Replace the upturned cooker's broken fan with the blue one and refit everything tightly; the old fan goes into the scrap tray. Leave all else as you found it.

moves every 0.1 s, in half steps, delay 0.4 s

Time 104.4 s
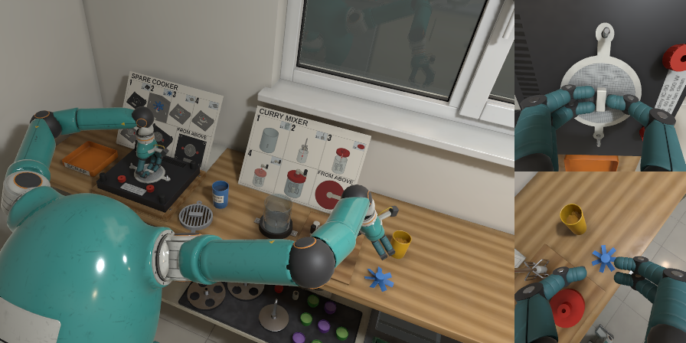C539 R601721449550585515528500404035t500474629i512526631m488526631e534656378 L418745548501600500460500408013t500516629i512485630m488487630e344690534

Lt500498500i500499500m500501500
Lt500492497i500503498m500506498
Lt500487493i500508495m500510495
Lt500485491i500512493m500512493
hold
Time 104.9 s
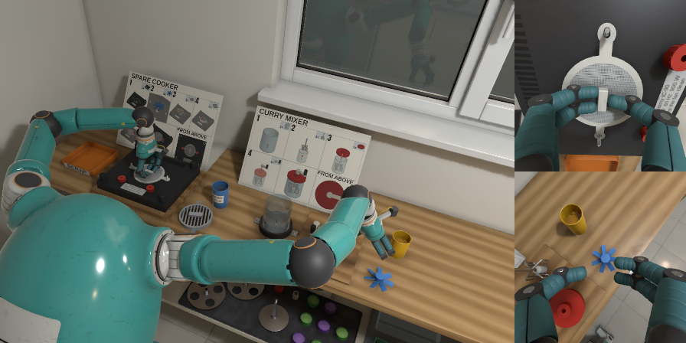C539 R601721449550585515528500404035t500474629i512526631m488526631e534656378 L418745549501600500460500408012t500518629i512490630m488489630e344690534

Lt500486492i500513493m500512494
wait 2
Lm500512493
L500496500
L500486500
L500472500
L500462500
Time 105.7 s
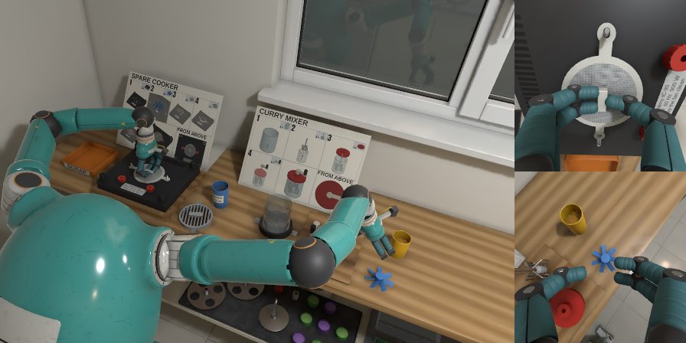C539 R601721449550585515528500404035t500474629i512526631m488526631e534656378 L418745548501600500460500408007t500514629i512491630m488491630e344690534

L510452492504498499500
L527442479510492494500
L550442460516480485500
L570454444524464475500
L582464435525452463500
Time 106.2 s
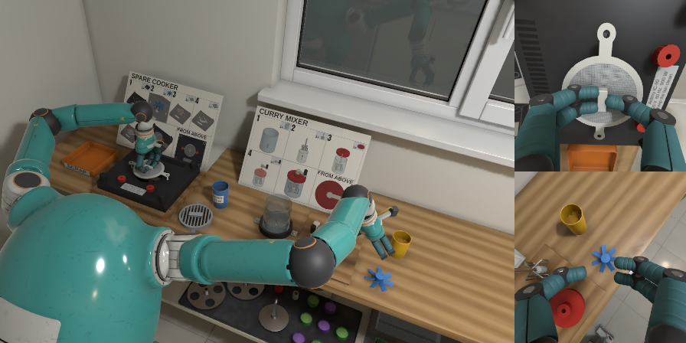C539 R601721449550585515528500404035t500474629i512526631m488526631e534656378 L418738548501600500461500408007t500514629i512491630m488491630e344688534

L585468431519446453500
L586470429510446449500
L587470432496448452500
L589476434485448458500e573504502
L589486434473448467500e584504499
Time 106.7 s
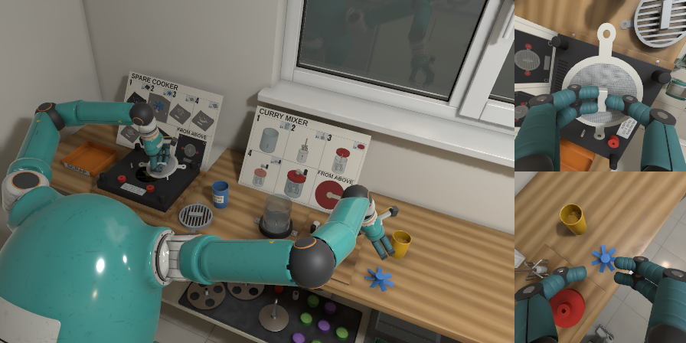C539 R601721449550585515528500404035t500474629i512526631m488526631e534656378 L435725536520596521492523403007t500514629i512491630m488491630e350682534

L589494434467450474500
L590498436465452476500
L590506436463450481500
L588518436461450491500
L588540438460448505500
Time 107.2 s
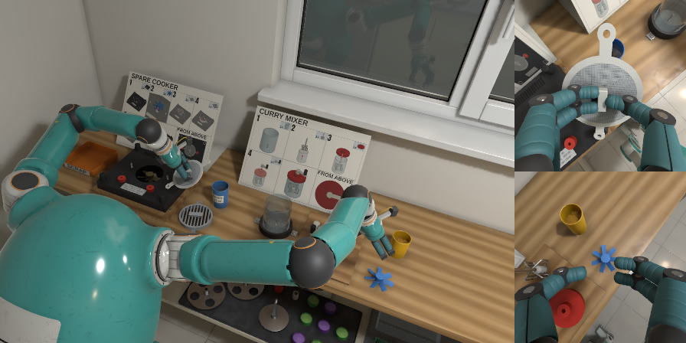C539 R601721449550585515528500404035t500474629i512526631m488526631e534656378 L457719519541587528541510409007t500514629i512491630m488491630e367683535

L585570443461446520500
L572596455464446533500
L553614467468446540500
L533614479477454538500
L518600492487468530500
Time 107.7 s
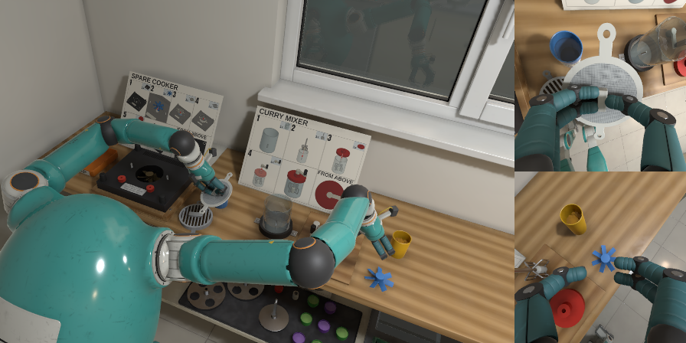C539 R601721449550585515528500404035t500474629i512526631m488526631e534656378 L483725500537592514580477445007t500514629i512491630m488491630e395689528

L506576499494482519500
L502550500
L500528500
hold
hold
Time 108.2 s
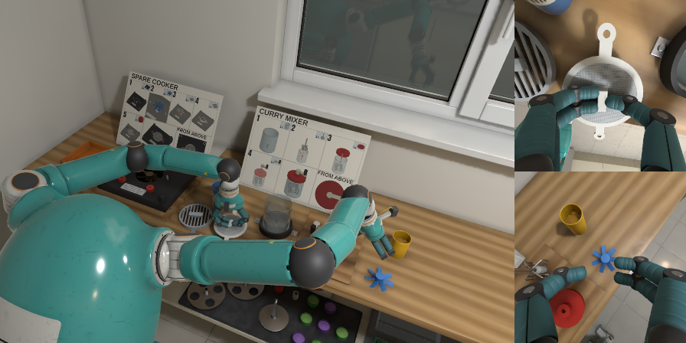C539 R601721449550585515528500404035t500474629i512526631m488526631e534656378 L493754493502600500599498485007t500514629i512491630m488491630e419699511

hold
Lt500493496i500507496m500507496
Lt500501500i500501500m500501500
L502498500t500502500i500499500m500499500
L500496500t500502500i500497500m500497500
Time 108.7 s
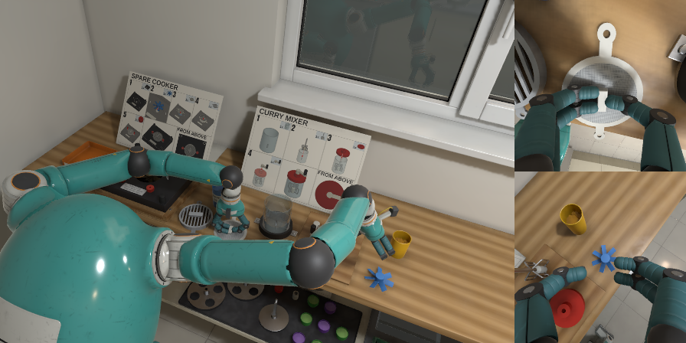C539 R601721449550585515528500404035t500474629i512526631m488526631e534656378 L493759493500600500599500486007t500515629i512491630m488491630e420703509

Lt500503500i500496500m500496500
Lt500505500i500492500m500492500
Lt500503500
Lt500501500
L500496502t500501500i500496500m500496500
L500478502502500498500t500503500i500495500m500495500
L500454500503500495500
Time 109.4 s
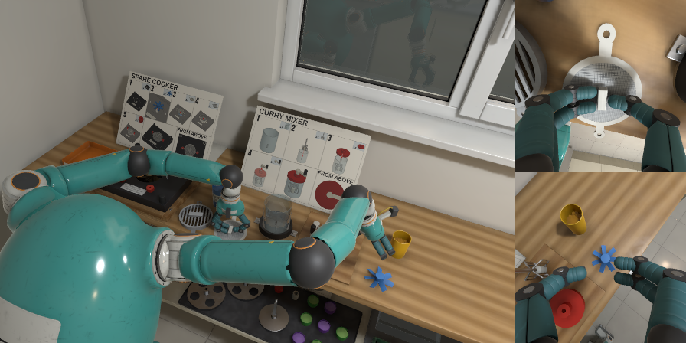C539 R601721449550585515528500404035t500474629i512526631m488526631e534656378 L493758493500600500599500486014t500519629i512488631m488488630e420703509

L491424504507504479500i500497500
L479402510515506462500
L462400522519510451500
L446412531521512451500
L431438544523512462500e392494562
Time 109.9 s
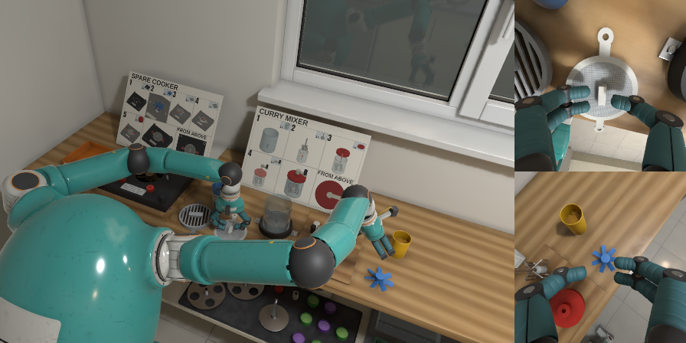C539 R601721449550585515528500404035t500474629i512526631m488526631e534656378 L493754493502600501599498486027t500523629i512479631m488478630e419700510

L421460552522512474500
L415482559518512492500
L413496560515510505500
L415502561514508511500
L415502561514508511500
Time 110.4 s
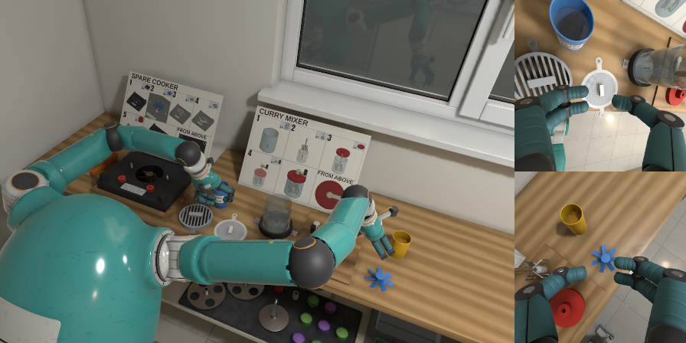C539 R601721449550585515528500404035t500474629i512526631m488526631e534656378 L483730501541590517590464474029t500524629i512477631m488477631e396693528

L414502563513508513500
L414502563513506513500
L414502563513506515500
L414502563513506517500
L416504563505506522500
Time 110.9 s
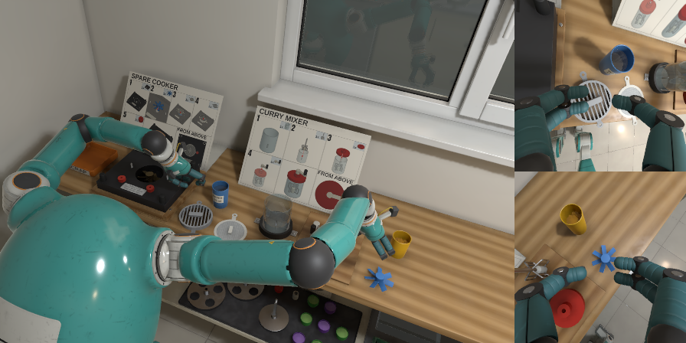C539 R601721449550585515528500404035t500474629i512526631m488526631e534656378 L462727516543586526587469462029t500524629i512477631m488477631e369692535

L418506563500506527500e437478488
L418514563494506527500e444478485
L421520560493506523500e448490484
L441530544492506517500
L463534527493504511500
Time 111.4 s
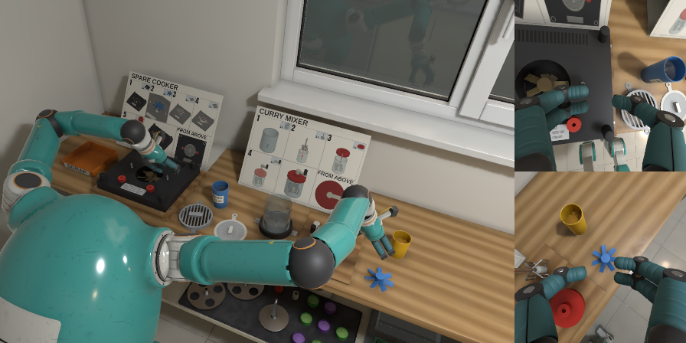C539 R601721449550585515528500404035t500474629i512526631m488526631e534656378 L436728534531589534587487453029t500524629i512477631m488477631e347689534

L485522513
hold
L500500500500500500500
hold
hold
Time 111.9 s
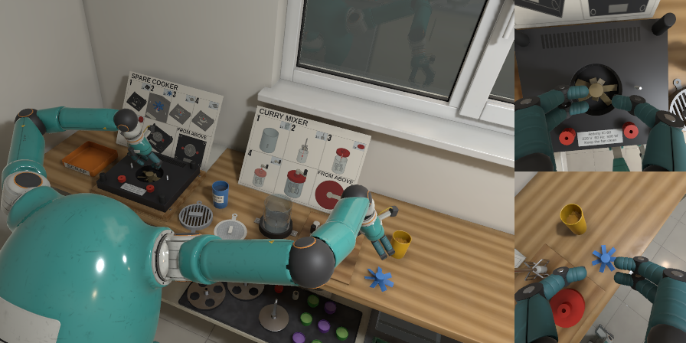C539 R601721449550585515528500404035t500474629i512526631m488526631e534656378 L418735547516595527586500448029t500524629i512477631m488477631e335687531

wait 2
L502518500
L502536502
L500546502498500500500
L500542502
L500534500
L500524500
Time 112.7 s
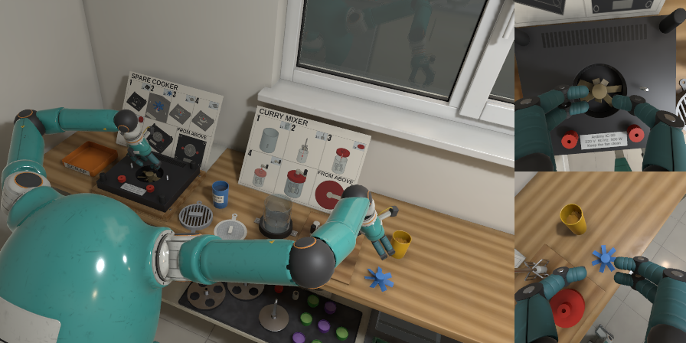C539 R601721449550585515528500404035t500474629i512526631m488526631e534656378 L418737548516595527586501448029t500524629i512477631m488477631e334688531

hold
hold
L498504500t500495501i500504500m500503501
Lt500494501i500505500m500504501
Li500505500m500504500
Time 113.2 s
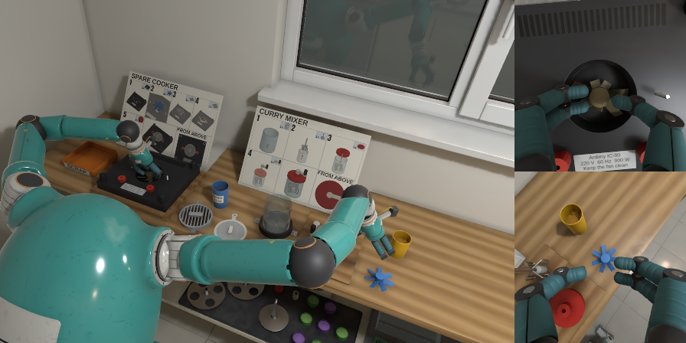C539 R601721449550585515528500404035t500474629i512526631m488526631e534656378 L418746548516595526586500448029t500524629i512477631m488478630e334693531

Lt500497500i500505500m500505500
Lt500502499i500505500m500501500
Lt500495496i500505497m500505497
Lt500488492i500510494m500510494
Lt500482489i500514491m500514492
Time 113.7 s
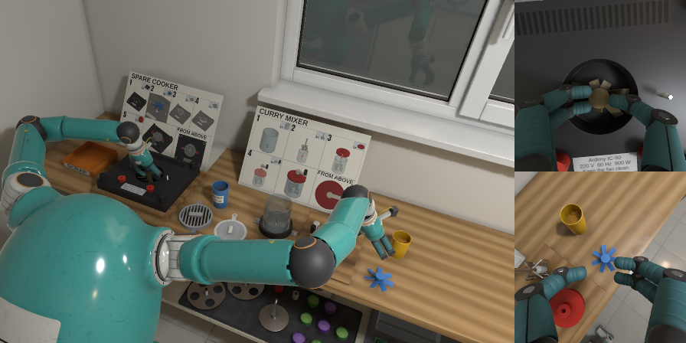C539 R601721449550585515528500404035t500474629i512526631m488526631e534656378 L418747548516595526586500448021t500519630i512481631m488481631e334693531

Lt500484491i500513493m500513494
Lt500486493i500511494m500512495
Lt500487493
hold
hold
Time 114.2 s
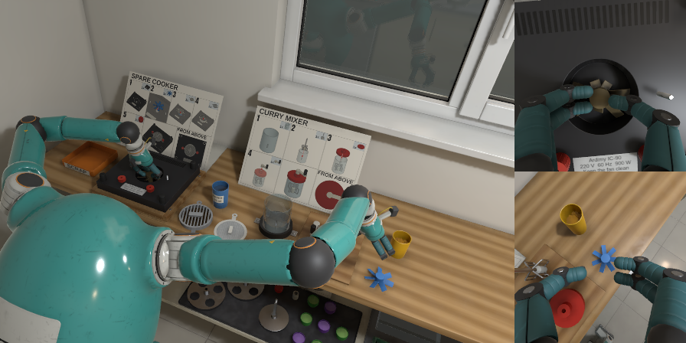C539 R601721449550585515528500404035t500474629i512526631m488526631e534656378 L418747548516595526586500448020t500519629i512483631m488482630e334693531

L500492500
L500480500
L502466500
L498458502
L486444507505498497500
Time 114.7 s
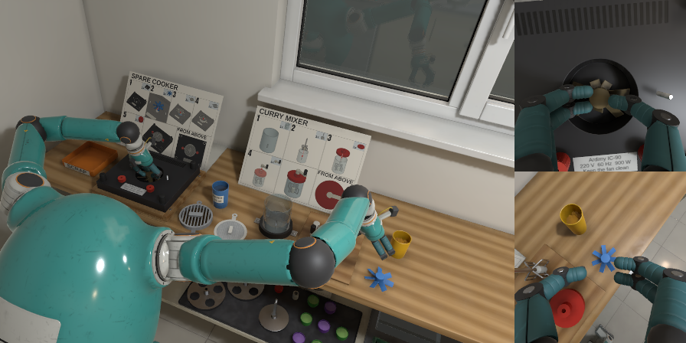C539 R601721449550585515528500404035t500474629i512526631m488526631e534656378 L418747548516595526586500448019t500519629i512483631m488482631e334693531

L470436516512494494500
L443444526518486492500
L420460537523480491500
L406478542520476494500e413466448
L406490544513474497500e426470448
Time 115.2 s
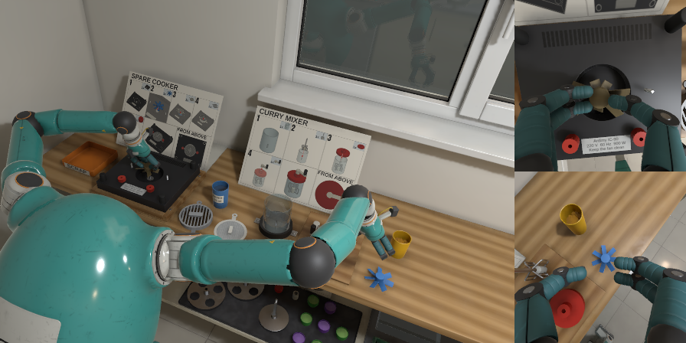C539 R601721449550585515528500404035t500474629i512526631m488526631e534656378 L417737549516595527586500449019t500519629i512483631m488482631e333689530

L407496547506474499500
L405500546502474500500
L405500546502474500500
L405500546502474500500
L405504548500474500500
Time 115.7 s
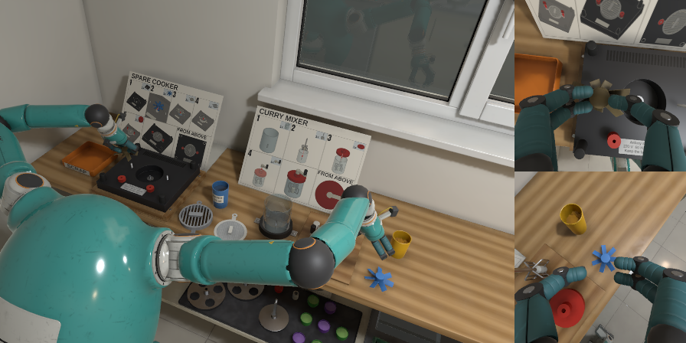C539 R601721449550585515528500404035t500474629i512526631m488526631e534656378 L396728559515588545594502465019t500519629i512483631m488482631e314681519

L407512547496474501500
L412530544486476499500
L423548540476478497500
L446556529474484498500
L474552515478490499500
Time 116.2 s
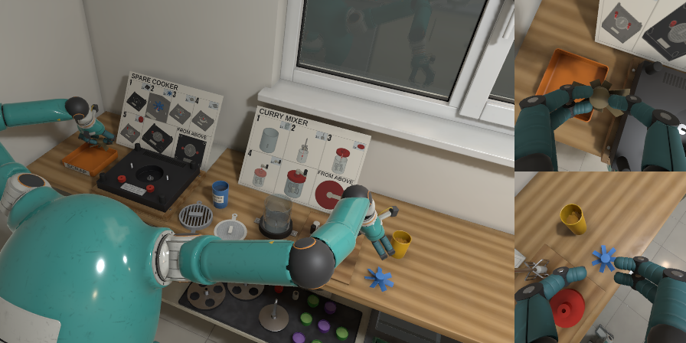C539 R601721449550585515528500404035t500474629i512526631m488526631e534656378 L368728573503587549600502491019t500519629i512483631m488482631e302676508

L493532505
hold
L500500498500500500500
hold
hold
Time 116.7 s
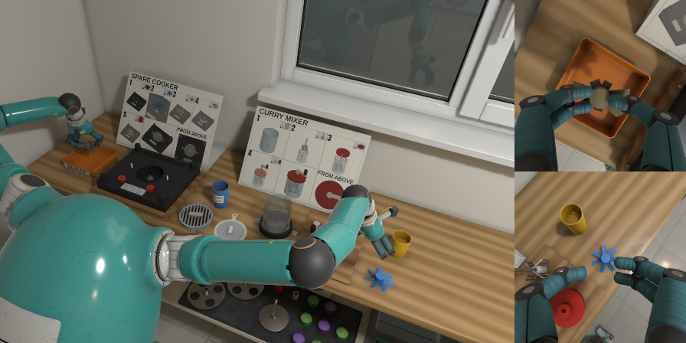C539 R601721449550585515528500404035t500474629i512526631m488526631e534656378 L353740580498595531600500506019t500519629i512483631m488482631e302679508

L501518504
L503536505
L503550505t500488494i500512493m500512493
L500552502e505512507
L500546500e503508505
L500530500e505502505
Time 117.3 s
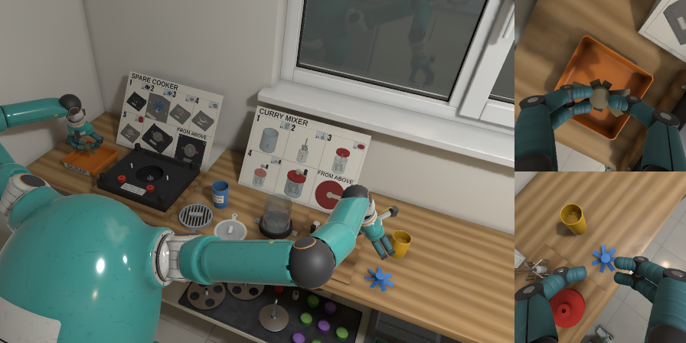C539 R601721449550585515528500404035t500474629i512526631m488526631e534656378 L353742580498595531600500506019t500519629i512483631m488482631e302680509

L500516500e502504502
hold
hold
L500500500t500490495i500509495m500510495
L500498500t500496499i500503499m500503499
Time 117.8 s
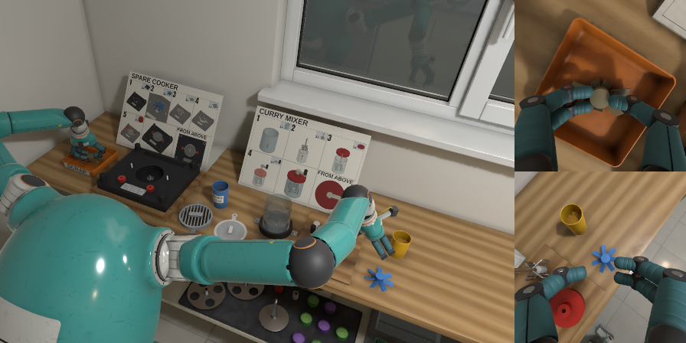C539 R601721449550585515528500404035t500474629i512526631m488526631e534656378 L353754581498595530600500506019t500519630i512483631m488483631e303683511

Lt500501500i500499500m500499500
L500496500t500502500i500498500m500498500
Lt500504500i500496500m500496500
Lt500505500i500495500m500495500
L500500500i500495500
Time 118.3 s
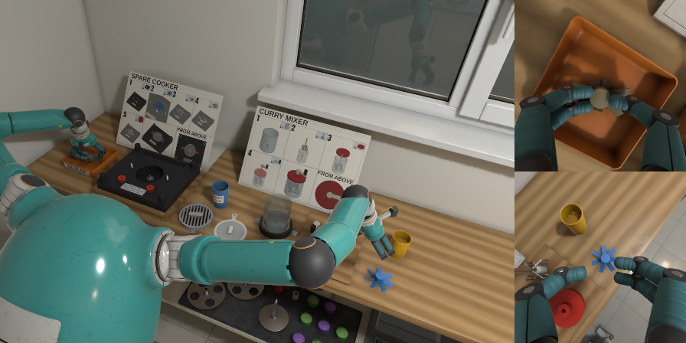C539 R601721449550585515528500404035t500474629i512526631m488526631e534656378 L353754581498595531600500506019t500519630i512483631m488483630e303683511

hold
R500502500 L500498500
R506516499500500502500 L500484500
R515532499498500508500 L500466500
R525550499496502516500 L500444498
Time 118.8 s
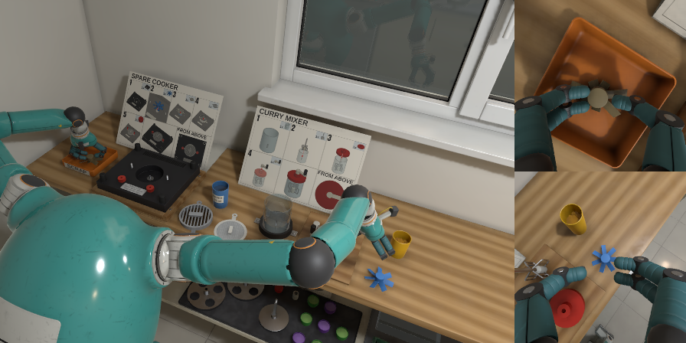C539 R601721449550585515528500404035t500474629i512526631m488526631e534656378 L353754581498595531600500506029t500524630i512478631m488478631e303683511

R529564498494502519500 L503432495
R529570498493502521500 L507424489
R525568497493502521500 L508426483
R516558500496502516500 L508440481
R508544500498500510500 L508456483
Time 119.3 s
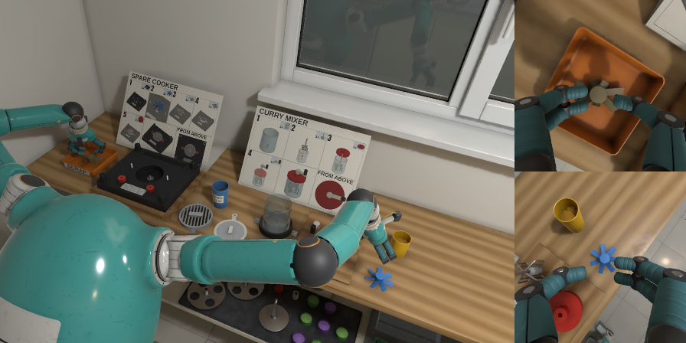C539 R603726449547587514528500404035t500474629i512526631m488526631e537659381 L353749581498595531600500506032t500525630i512476631m488477631e303681510

R502522498 L505476489
L501492496
R498502500
hold
R500500500
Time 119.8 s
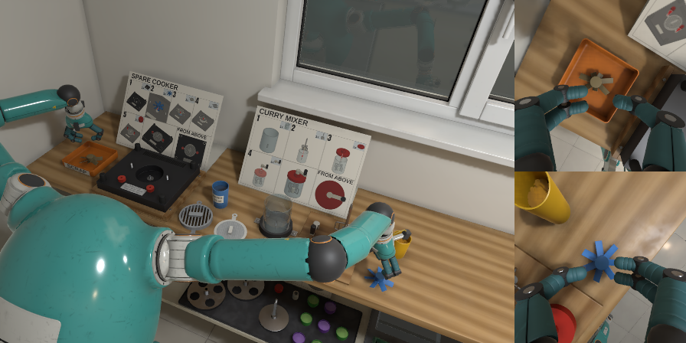C539 R609744449530595508526500403035t500474629i512526631m488526631e544667390 L355730576498595531600500506032t500525630i512476631m488477631e302676508

hold
hold
R500518500500500502500
R500536500
R500546500
R500540500
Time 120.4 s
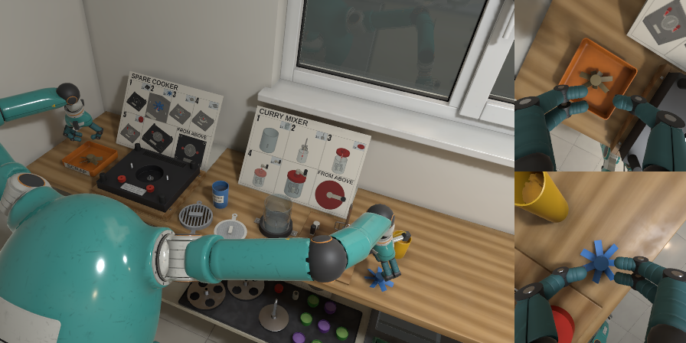C539 R609745448530595508526500404035t500474629i512526631m488526631e544667390 L356729576498595531600500506032t500525630i512476631m488477631e302676507

R500534500
R500526500
hold
R500504500
hold
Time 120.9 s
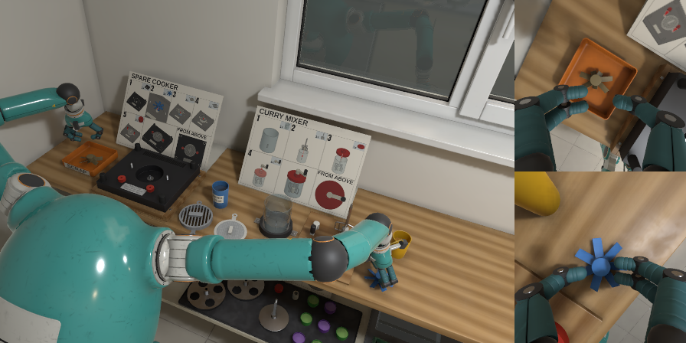C539 R609754449529595508526500404035t500474629i512526631m488526631e545670392 L356729576498595531600500506032t500525630i512476631m488477631e302676507

Rt500506501i500495500m500495500
hold
Rt500505500i500495500m500495500
Ri500495500m500495500
Rt500502500i500495500m500495500
Rt500502500i500495500m500495500
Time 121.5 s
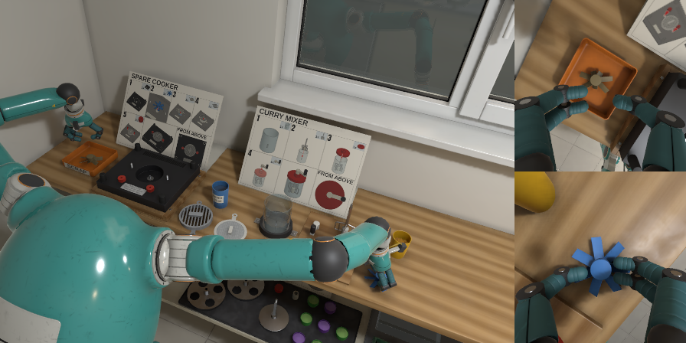C539 R609756448529595508526500404033t500475629i512525631m488525631e546671393 L356729576498595531600500506032t500525630i512476631m488477631e302676507

Rt500498500i500495500m500499500
Rt500499499i500499499m500498499
Rt500507496i500495497m500493496
Rt500514492i500491494m500489494
Rt500512494i500492496m500491495
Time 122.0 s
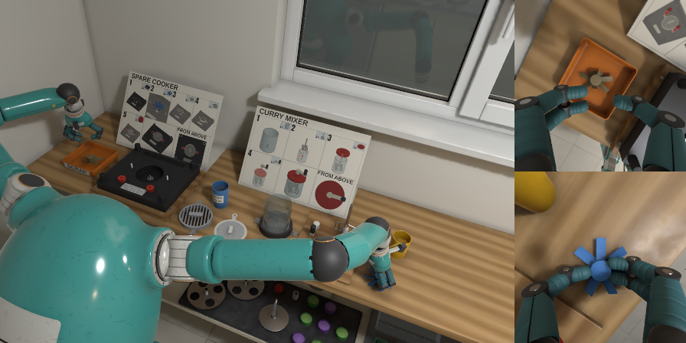C539 R609756449529595508526500404020t500480630i512517631m488518632e546671393 L356729576498595531600500506032t500525630i512476631m488477631e302676507

Rt500513493i500491495m500489494
hold
hold
R500478500
R498452500500500498500
R487422503502496490500
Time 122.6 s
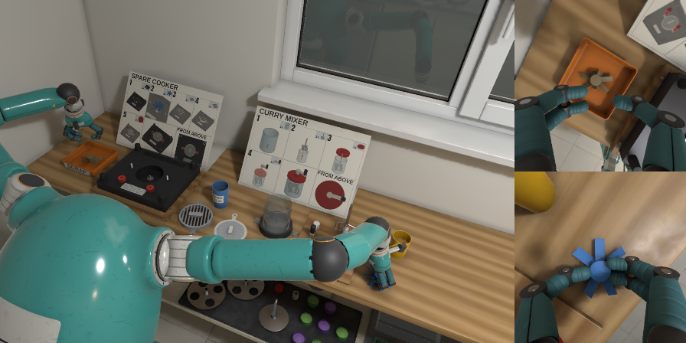C539 R609756449529595508526500404019t500480629i512516630m488517631e546671393 L356729576498595531600500506032t500525630i512476631m488477631e302676507

R471406512502492482500
R450408521502488482500e470460458
R432424530501484488500t500514492i500489494m500488493e474472461
R418442535499482494500t500515492m500487493
R412456537498482500500t500516491i500487493m500485492
R407466540499482504500t500517490i500486492m500484491
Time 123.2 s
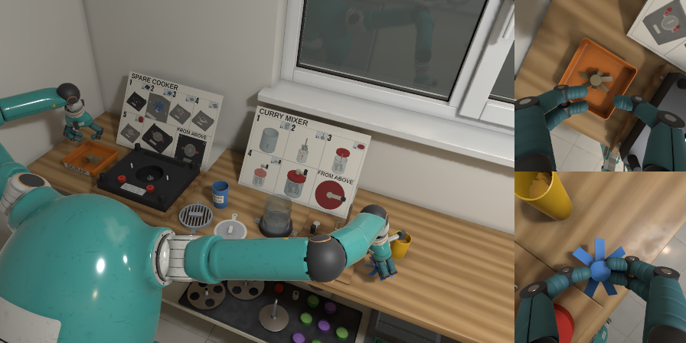C539 R606741450536593510529499404019t500480629i512516630m488517631e542664387 L356729576498595531600500506032t500525630i512476631m488477631e302676507

R404470542499482506500
R404472542499480504500
R404472542499480504500
R406472542499480504500e513514513
R406472542499480504500e518520520
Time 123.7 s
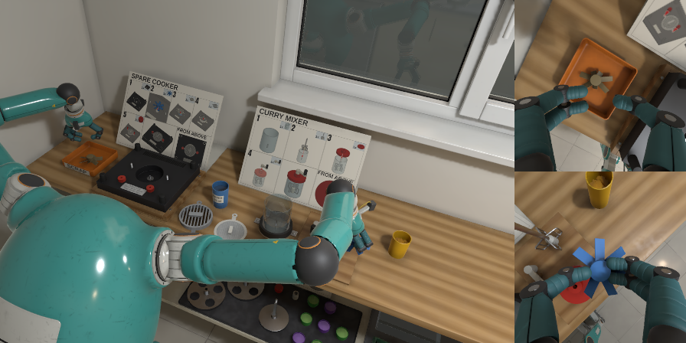C539 R584726459539591516544497410019t500480629i512516630m488517631e537658381 L356729576498595531600500506032t500525630i512476631m488477631e302676507

R406474542499480504500
R404476542499482504500
R404476544501482504500
R406480544501480504500
R405484546501480504500
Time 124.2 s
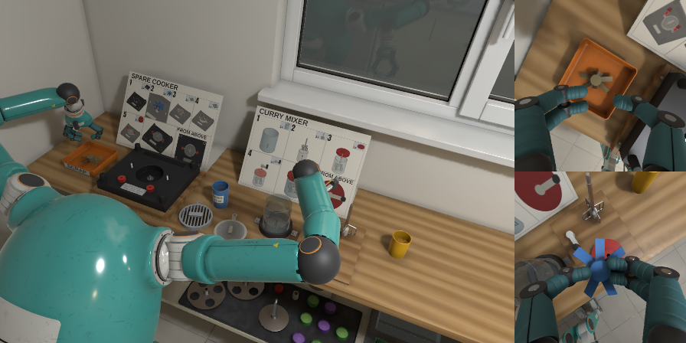C539 R561719470534592521558498418019t500480629i512516630m488517631e539660383 L355729576498595531600500506032t500525630i512476631m488477631e302676507

R405488548501480504500
R405492548501480504500e521542597
R407494549503480505500
R407496551503480505500
R406502553501480504500
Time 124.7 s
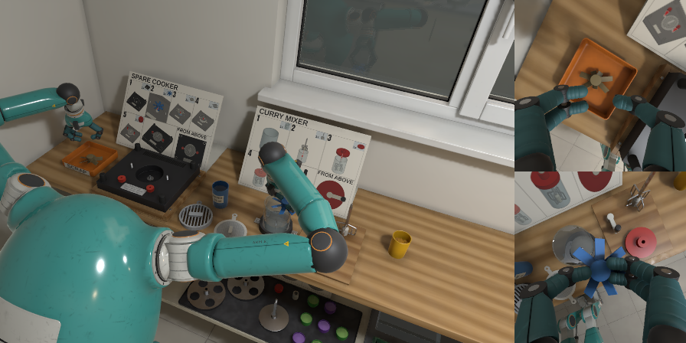C539 R533713483526593528572500431019t500480629i512516630m488517631e547669398 L356729576498595531600500506032t500525630i512476631m488477631e302676507

R406504553501480504500
R406508553503480505500
R408510553503480503500e468518595
R410514555503480503500e461512590
R410514555503480503500e456512584
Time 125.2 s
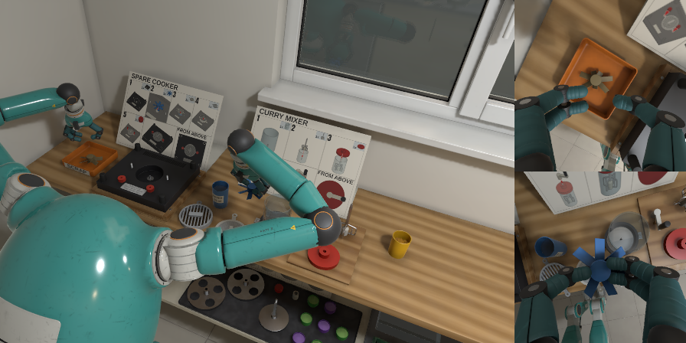C539 R507711496517593533584504446019t500480629i512516630m488517631e548679427 L356729576498595531600500506032t500525630i512476631m488477631e302676507

R410514555503480503500e451516581
R410514553503480503500
R410516553503480503500
R410514553503480503500
R408514555503480503500
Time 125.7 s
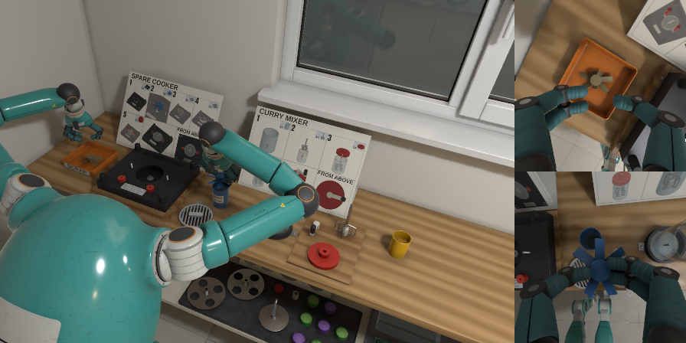C539 R482714511507593537592508462019t500480629i512516630m488517631e539684454 L356729576498595531600500506032t500525630i512476631m488477631e302676507

R410514555504482501500
R410514553504482501500
R410516553504482501500
R410518555504480501500
R410522553500482498500
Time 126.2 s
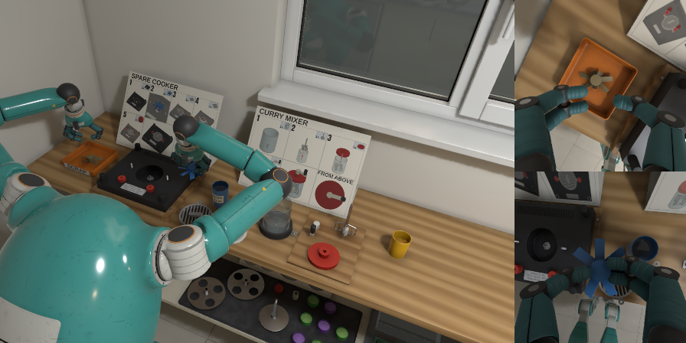C539 R457718526498592540597510480019t500480629i512516630m488517631e522688473 L356729576498595531600500506032t500525630i512476631m488477631e302676507

R412530552497484495500
R419546549492486490500
R431560544487490487500
R457562527488494489500
R483554511494498492500
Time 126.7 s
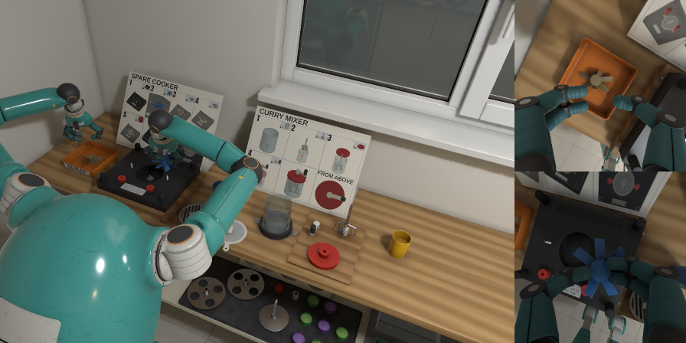C539 R432723540492591540599510497019t500480629i512516630m488517631e502690486 L356729576498595531600500506032t500525630i512476631m488477631e302676507

R500532502
R502512498
hold
hold
hold
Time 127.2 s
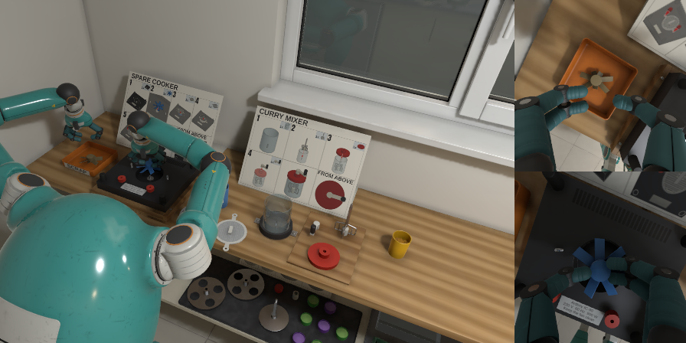C539 R418737549498595531600500504019t500480629i512516630m488517631e481692491 L355729576498595531600500506032t500525630i512476631m488477631e302676507

R500504500500500498500
R498508498501500496500
R498508498503500497500
R498508498503500497500
R500506498503500497500
R498504498
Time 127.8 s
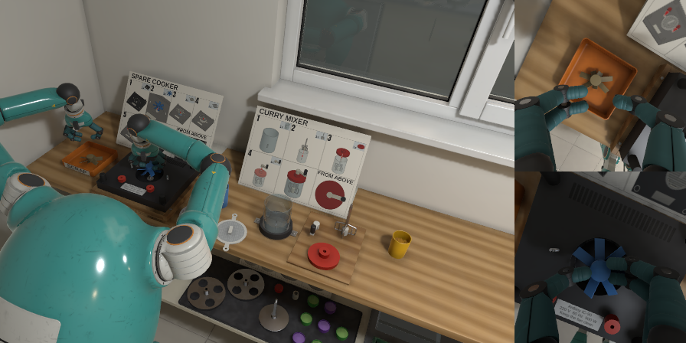C539 R418739549499595531600500504019t500480629i512516630m488517631e481693491 L356729576498595531600500506032t500525630i512476631m488477631e302676507

R500506500
R500510500
R500514500
R500518500
R500520500
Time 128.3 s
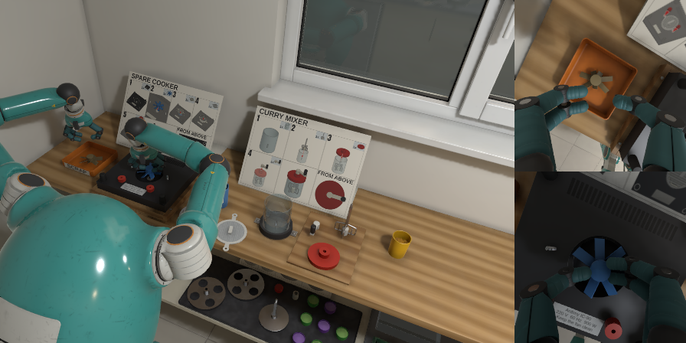C539 R418741549502594533600497504019t500480629i512516630m488517631e481694491 L356729576498595531600500506032t500525630i512476631m488477631e302676507

R500522500
R500522500
R502520500
R502512500
hold
